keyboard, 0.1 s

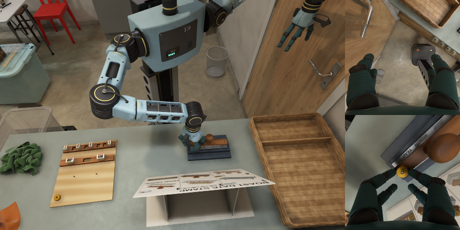R 49 784 432, 0 100 0, 78 0 -63, 25, tips 18 -21 131, 19 20 131, -19 20 131, -19 -19 131. L 507 516 778, 0 100 0, -84 0 -55, 112, tips 19 66 131, 19 -66 131, -19 -66 131, -19 66 131. Base. Camera 863, -4 80 60, 100 5 0

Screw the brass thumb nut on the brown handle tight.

R> d1 s1 q3 x18
